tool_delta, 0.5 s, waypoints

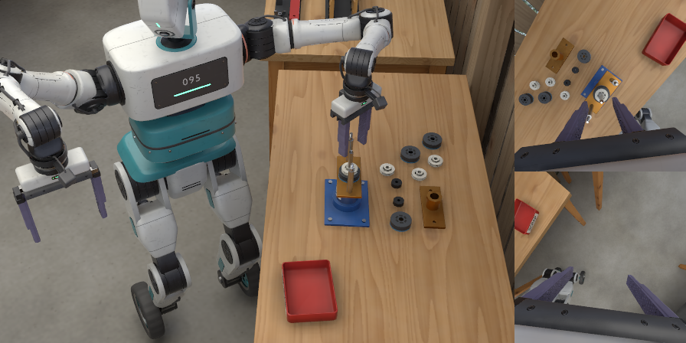R -405 1108 983, 0 100 0, -89 0 -45, 128. L 215 1265 1371, 1 100 1, -76 1 -65, 58. Camera 2301, -2 70 71, 100 2 0

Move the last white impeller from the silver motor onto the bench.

R500499500500500500500 L501505575499500500500
